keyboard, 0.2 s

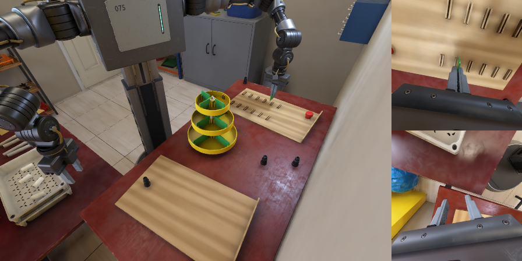R -438 538 388, 0 100 0, 11 0 99, 40. L 397 599 925, 0 100 -1, -74 1 67, 2. Base. Camera 679, -3 68 74, 100 5 0

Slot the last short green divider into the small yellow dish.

L> a26 r29 s18 e1 x2
